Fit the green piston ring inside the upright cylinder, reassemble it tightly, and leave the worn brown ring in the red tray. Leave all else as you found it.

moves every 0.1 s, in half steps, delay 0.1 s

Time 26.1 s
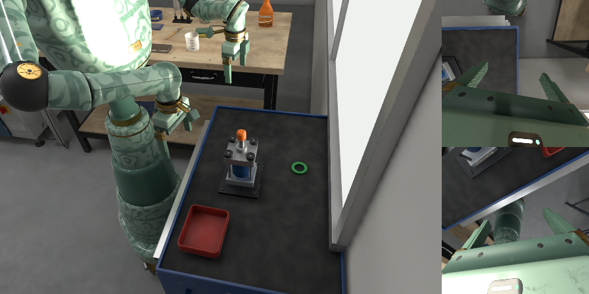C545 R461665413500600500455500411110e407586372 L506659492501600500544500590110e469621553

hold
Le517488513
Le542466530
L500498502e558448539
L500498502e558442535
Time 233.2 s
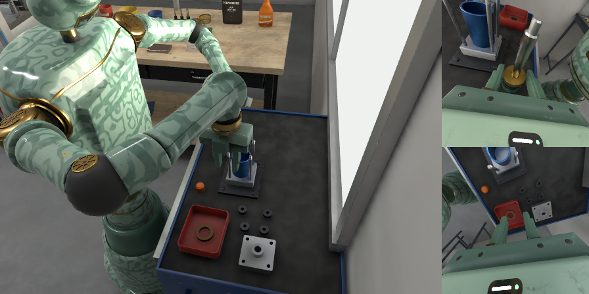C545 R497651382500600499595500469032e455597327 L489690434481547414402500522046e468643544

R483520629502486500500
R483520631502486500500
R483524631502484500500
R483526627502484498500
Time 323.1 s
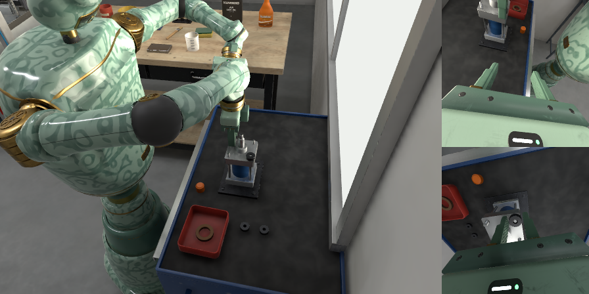C545 R501669418500600500494500600030e467595357 L496665465483564425402500522070e455623558

R500498500500384500500
R500500500500386500500
R498500500502386500500
R498500500502384500500
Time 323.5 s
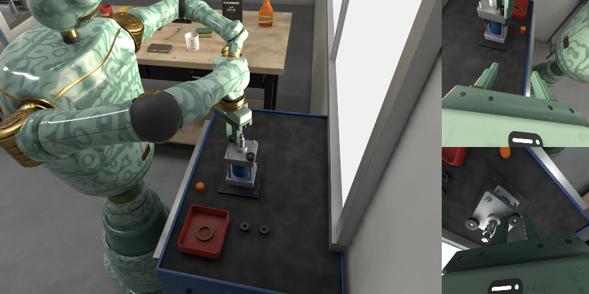C545 R501669418500600500422500563030e467594357 L496665465483564425402500522070e455623558

R500498498500384500500
R500498500500384500500
R500498500500384500500
R498500500500384500500
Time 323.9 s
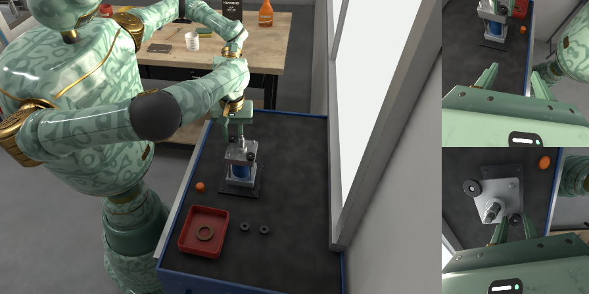C545 R502669418500600500401500485030e466594358 L496665465483564425402500522070e455623558

R498500500500384500500
R498500500502384502500
R500498500502384502500
R500498500500394500484
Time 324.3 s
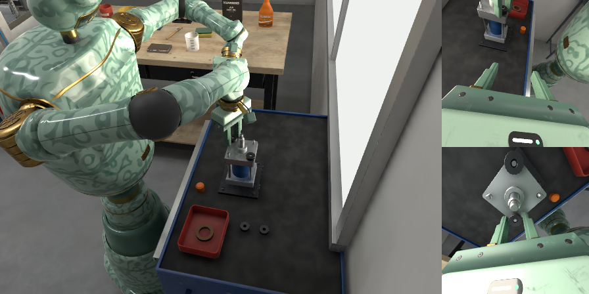C545 R501669418500600500445500416030e466593358 L496665465483564425402500522070e455623558

R500498500500446500500
R498500500500508500500
R500500500500564500500
R500500500500598500500
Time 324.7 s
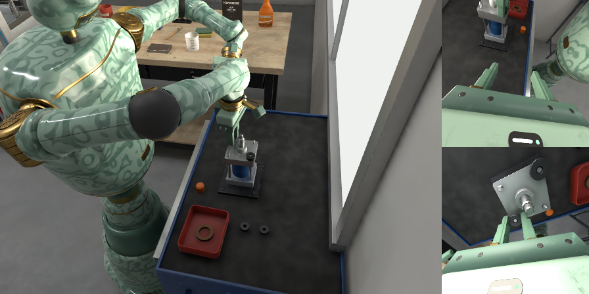C545 R501669418500600500449500414024e466593358 L496665465483564425402500522070e455623558

R500500500500612500500
R498500500498616500500
R498500500498616500500
R498500500498616500500
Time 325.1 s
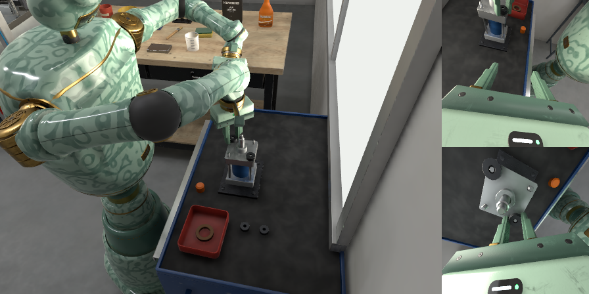C545 R502669418500600500402500478024e467594358 L496665465483564425402500522070e455623558

R498500500498616500500
R498500500498616500500
R498500500500616500500
R498500500500616500500
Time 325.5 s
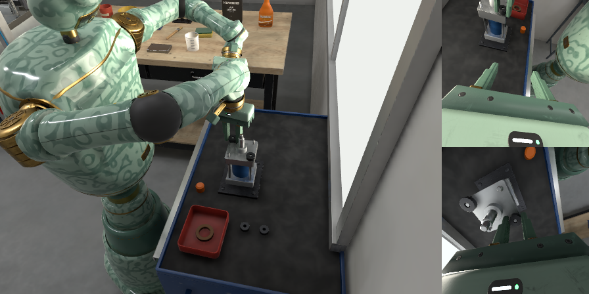C545 R502669418500600500418500558024e467595357 L496665465483564425402500522070e455623558

R498500500500616500500
R498500500498616500500
R496500500498616500500
R496500500498614500500
